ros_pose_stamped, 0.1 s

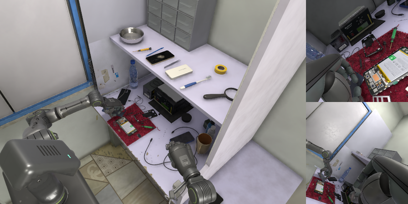R 495 -5 317, 25 62 -75, 20 72 66, 3, tips 18 40 148, 19 70 149, 7 52 89, -12 48 79, -25 46 71. L 537 536 34, 0 0 -100, -100 -3 0, 3, tips 21 -41 128, 22 -71 130, 8 -52 89, -12 -48 79, -26 -47 71. Camera 116 -314 1131, 46 52 -72, 77 -63 3
right_pose: {position: {x: 0.4952, y: -0.0052, z: 0.3167}, orientation: {x: 0.141, y: 0.924, z: 0.347, w: 0.081}}
right_gripper: {position: 0.0030}
right_thumb: {thumb_x: 0.0181, thumb_y: 0.0403, thumb_z: 0.1481}
right_index: {index_x: 0.0189, index_y: 0.0701, index_z: 0.1495}
right_middle: {middle_x: 0.0073, middle_y: 0.0521, middle_z: 0.0885}
right_ring: {ring_x: -0.0117, ring_y: 0.0481, ring_z: 0.0789}
right_little: {little_x: -0.0253, little_y: 0.0464, little_z: 0.0709}
left_pose: {position: {x: 0.5367, y: 0.5355, z: 0.0344}, orientation: {x: -0.716, y: 0.698, z: -0.001, w: 0.001}}
left_gripper: {position: 0.0027}
left_thumb: {thumb_x: 0.0210, thumb_y: -0.0409, thumb_z: 0.1280}
left_index: {index_x: 0.0216, index_y: -0.0710, index_z: 0.1298}
left_middle: {middle_x: 0.0076, middle_y: -0.0518, middle_z: 0.0885}
left_ring: {ring_x: -0.0118, ring_y: -0.0476, ring_z: 0.0787}
left_little: {little_x: -0.0258, little_y: -0.0467, little_z: 0.0711}

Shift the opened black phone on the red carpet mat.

right_gripper: {position: 0.0034}
right_thumb: {thumb_x: 0.0181, thumb_y: 0.0396, thumb_z: 0.1483}
right_index: {index_x: 0.0188, index_y: 0.0706, index_z: 0.1496}
right_middle: {middle_x: 0.0073, middle_y: 0.0522, middle_z: 0.0889}
right_ring: {ring_x: -0.0117, ring_y: 0.0481, ring_z: 0.0790}
right_little: {little_x: -0.0246, little_y: 0.0469, little_z: 0.0706}
left_pose: {position: {x: 0.5362, y: 0.5347, z: 0.0229}, orientation: {x: -0.716, y: 0.698, z: 0.001, w: 0.000}}
left_thumb: {thumb_x: 0.0211, thumb_y: -0.0410, thumb_z: 0.1276}
left_index: {index_x: 0.0215, index_y: -0.0712, index_z: 0.1299}
left_middle: {middle_x: 0.0076, middle_y: -0.0518, middle_z: 0.0886}
left_ring: {ring_x: -0.0118, ring_y: -0.0474, ring_z: 0.0790}
left_little: {little_x: -0.0255, little_y: -0.0467, little_z: 0.0712}
